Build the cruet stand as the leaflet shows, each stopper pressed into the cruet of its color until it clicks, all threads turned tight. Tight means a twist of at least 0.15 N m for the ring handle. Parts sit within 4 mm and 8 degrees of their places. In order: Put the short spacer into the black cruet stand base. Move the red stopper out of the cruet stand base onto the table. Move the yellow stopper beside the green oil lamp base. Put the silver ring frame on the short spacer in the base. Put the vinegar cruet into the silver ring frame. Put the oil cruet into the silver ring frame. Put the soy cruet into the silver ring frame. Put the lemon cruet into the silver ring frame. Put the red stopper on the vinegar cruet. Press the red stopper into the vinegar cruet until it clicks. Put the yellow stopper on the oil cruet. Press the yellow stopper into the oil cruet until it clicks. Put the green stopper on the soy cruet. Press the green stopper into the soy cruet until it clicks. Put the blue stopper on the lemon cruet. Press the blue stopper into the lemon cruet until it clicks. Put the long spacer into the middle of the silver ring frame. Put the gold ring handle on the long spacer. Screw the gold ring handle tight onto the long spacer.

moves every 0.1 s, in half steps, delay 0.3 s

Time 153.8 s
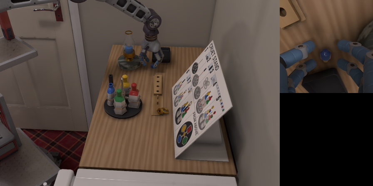C539 R513698555504599511409499541036t518474647i518526647m482526646r482474647e439585512

R500510500
R500512500
R500514500
R500512500
R500510500
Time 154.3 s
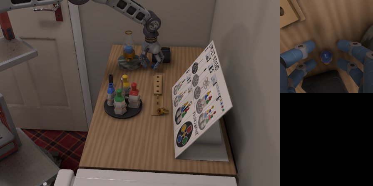C539 R514700555505599511409500541036t518474647i518526647m482526646r482474647e439588512

R500512500
R500514500
R500512500
R500500500
hold
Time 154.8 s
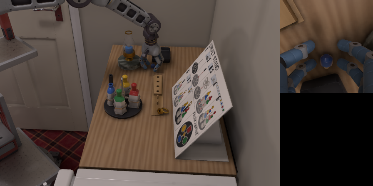C539 R514703555505599511409500541036t518474647i518526647m482526646r482474647e439591512

hold
hold
hold
hold
Rm500498500r500502500
Rm500487501r500513501
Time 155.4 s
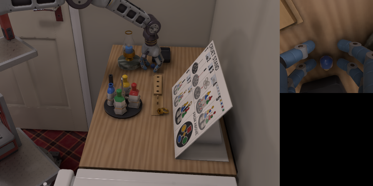C539 R514704555505599511409500541036t518474647i518526647m482526646r482474647e439591512

Rr500513501
Rm500486500r500514500
Rm500488499r500513499
Rm500483497r500517496
Rm500482496r500518496
hold
Rm500481494
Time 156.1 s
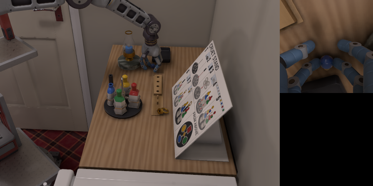C539 R514704555505599511409500541036t518474647i518526647m482518648r482482649e439591512

hold
hold
R498496501
R497486499500504500500
R497468499502514499500
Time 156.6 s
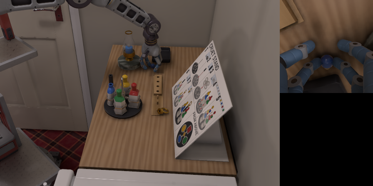C539 R514704555505599512409500541036t518474647i518526647m482517650r482484650e439591512

R498454496504524498500
R496446493508540498500
R493448490513556500500
R489450487516568501500
R487456484518574500500
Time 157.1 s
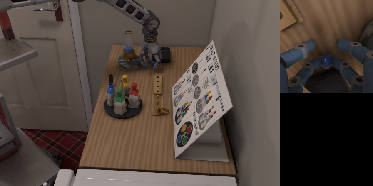C539 R513698555507599512413500549036t518474647i518526647m482517650r482483651e439583512

R486458480521576501500
R484460477521576501500
R483462475521576503500
R480464474522574500500
R479468471521570498500
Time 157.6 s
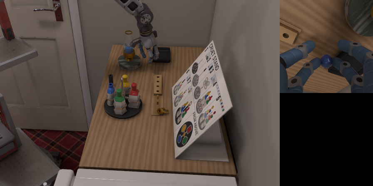C539 R511686552516597520453490588036t518474647i518526647m482517650r482483651e437562509

R477470471519564493500
R477472471514552488500
R476474470512540483500
R475478468510534479500
R474482466512532479500
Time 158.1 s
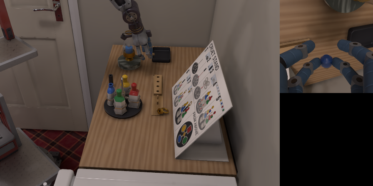C539 R507678546529593523508474596036t518474647i518526647m482516650r482483651e433546505

R471482465518540482500
R472482462524548486500
R470484462530558489500
R469486460536564491500
R469488460538568492500
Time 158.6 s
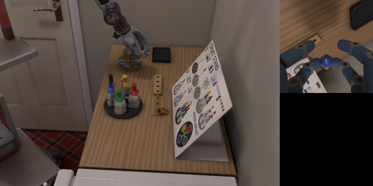C539 R501671537553583519538457582036t518474647i518526647m482516650r482483651e427536504

R470488459539568489500
R470490457542566486500
R467492456544564485500
R467494456546562484500
R467496456546560481500
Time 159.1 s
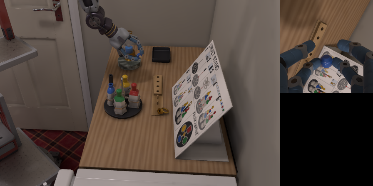C539 R494667526567573510567434535036t518474647i518526647m482516650r482483651e424532505

R466498454547560478500
R466498454548558476500
R464500455549556473500
R463502454550552470500
R464502451552550465500
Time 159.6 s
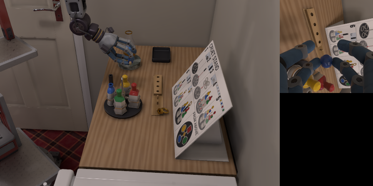C539 R487665516578562498560424477036t518474647i518526647m482516650r482483651e423533509

R463504449553548462500
R463506449554544460500
R463506449553540458500
R463508449554534455500
R464510451551530454500
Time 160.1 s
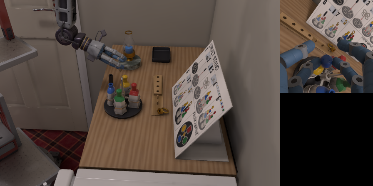C539 R479665503588545484519437425036t518474647i518526647m482516650r482483651e426543515

R470512457544522458500
R474514466536516464500
R482514478523510475500
R489512487513506487500
R496506496506502495500
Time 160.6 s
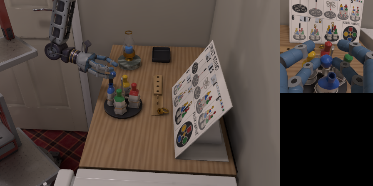C539 R469666489593520471474482405036t518474647i518526647m482516650r482483651e430561520

R499502498
hold
hold
R500502500499500498500
R499504498
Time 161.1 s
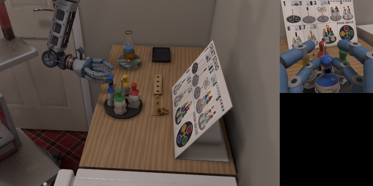C539 R466668486594513468468498405036t518474647i518526647m482516650r482483651e432570521

R499506498497500499500
R501506497497500499500
R501508497
R499510498499500498500
R500508500
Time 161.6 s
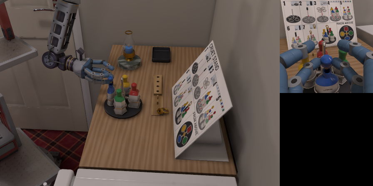C539 R466669485594511468468497405036t518474647i518526647m482516650r482483651e432571521

R500506500
R500504500
R500504500
R500504500
hold
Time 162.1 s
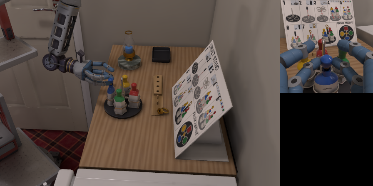C539 R466671485594510468468497405036t518474647i518526647m482516650r482483651e433574521

R500504500
R500508500
R500512500
R500512500
R500510500
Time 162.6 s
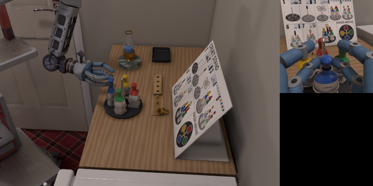C539 R466672485594510468468497405036t518474647i518526647m482516650r482483651e433575522

R500512500
R500500500
hold
hold
R500500500
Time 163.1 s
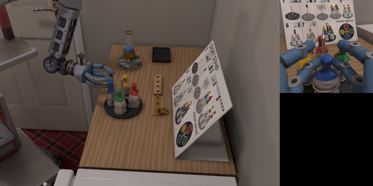C539 R466674485594510468468497405036t518474647i518526647m482517650r482483651e433578522

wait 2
Rm500508500r500495500
Rm500512500r500492500
Rm500516500r500489500
Rm500509500r500493500
Rm500500498r500498498
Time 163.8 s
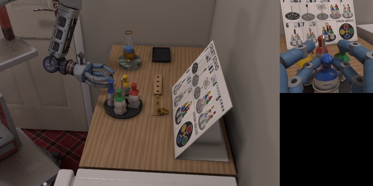C539 R466673485594510468468497405036t518474647i518526647m482517650r482483651e433577522

Rm500495497r500502497
Rr500502497
Rm500498498
Rr500500499
hold
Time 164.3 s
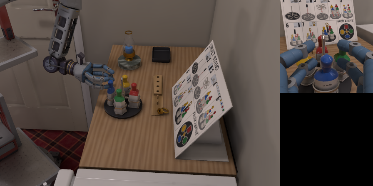C539 R466673485594510468468497405036t518474647i518526647m482527649r482475649e433577522

hold
R504488498t500503500i500496500m500496500r500506499
R507476496t500505500i500495500m500494500
R509470496t500505500i500495500r500506500
R509472496t500505500i500495500m500494500r500505500
R505482497t500505500i500495500m500494500r500505500
R503492501t500505500i500495500m500494500r500506500
Rt500505500i500495500m500494500r500505500
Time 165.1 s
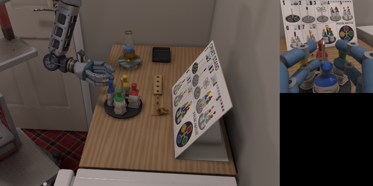C539 R467669485594510468468497405028t518478647i518522647m482520647r482481647e433573520

Rt500505500i500495500m500494500r500505500
Rt500505500i500495500m500494500r500506500
Rt500505500i500495500m500494500r500506500
Rt500505500i500495500m500494500r500506500
R500502500t500505500i500495500
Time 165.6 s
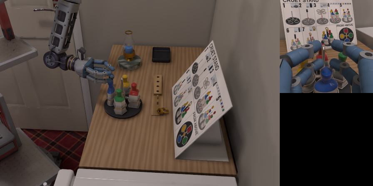C539 R468667485594510468468497405015t518485647i518516647m482513647r482488647e433570519

R500504500t500505500i500495500
R499508498t500504500i500495500m500497499r500503499
R499510498t500506497i500490495m500487494r500513494
R500512500t500520488i500470482m500468480r500532480
R501512502t500522486i500468479m500466477r500534477
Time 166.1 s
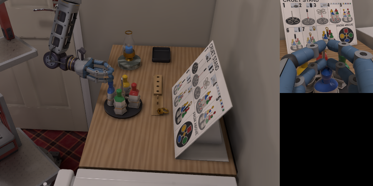C539 R468667485594510468468497405000t518493647i518509647m482507648r482493648e433570519

R500514500t500515492i500478488m500475486r500525486
R500518500t500507496i500488494m500485492r500514493
R499522498t500500499i500497499m500495498r500504498
R497524499i500498498m500495497
R499500498501500502500t500501499i500498499
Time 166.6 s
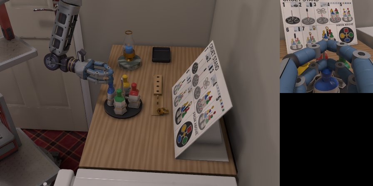C539 R468669485594509468468497405000t518496646i518506646m482505647r482495647e434573519

Rm500495497r500504498
R500502500
hold
Rr500504498
hold
